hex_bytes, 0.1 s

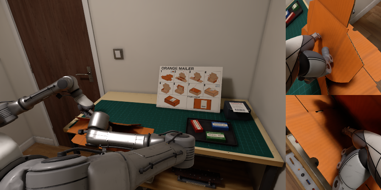R -236 580 670, 0 100 -7, -9 6 99, 104, tips 6 -32 122, 30 157 102, 3 38 102, -11 34 97. L -364 495 807, -13 99 5, -92 -14 36, 0, tips 29 -91 94, 21 -160 98, 5 -43 69, -11 -40 64. Base. Camera 1419, -3 41 91, 100 7 0

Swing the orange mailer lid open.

8008008008008008000F680080080080080080080A7EE7EE8008008007A683A7C9834800806FFF800800800800800800800800800800800800800800800
